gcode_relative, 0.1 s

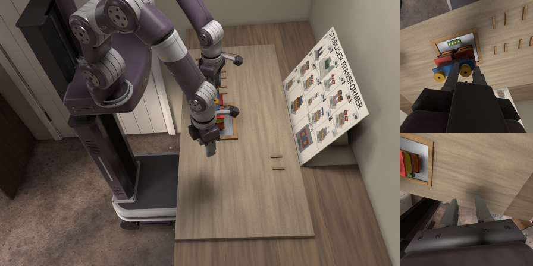R 357 -351 170, -1 0 -100, 45 -89 -1, 40. L 385 -87 170, 0 0 -100, 44 90 0, 34. Base. Camera 411 -958 1007, -7 62 -78, 100 1 -9

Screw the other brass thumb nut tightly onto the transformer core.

T2 G91 G1 X-0.1 Y-0.2 Z0.5 A0.1 B0.0 C11.6 S34.4
